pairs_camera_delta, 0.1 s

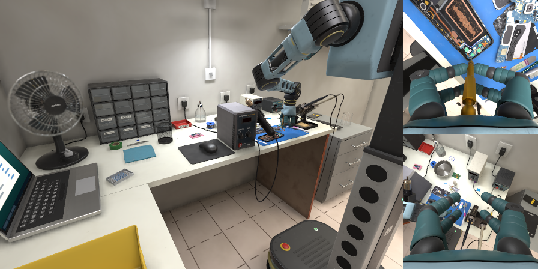R 575 -438 1137, -49 57 66, 62 -31 72, 35, tips 19 -26 131, 19 26 131, -19 26 131, -19 -26 131. L 467 -35 1139, 1 92 39, 13 -39 91, 5, tips 19 10 109, 19 -11 109, -19 -6 108, -19 6 108. Base. Camera 1214, -2 -92 -39

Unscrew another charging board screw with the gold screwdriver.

R: position x=+0 y=+0 z=+0 grip=-1 thumb thumb_x=+0 thumb_y=+0 thumb_z=+0 index index_x=+0 index_y=+0 index_z=+0 middle middle_x=+0 middle_y=+0 middle_z=+0 ring ring_x=+0 ring_y=-1 ring_z=+0 | L: position x=-13 y=+2 z=-6 rotation rx=+0.6 ry=+35.2 rz=+14.2 grip=-5 thumb thumb_x=+0 thumb_y=-4 thumb_z=-3 index index_x=+0 index_y=+6 index_z=-4 middle middle_x=+0 middle_y=+3 middle_z=-2 ring ring_x=+0 ring_y=-3 ring_z=-2 | base forward=+0 left=+0 turn_left=+0.0
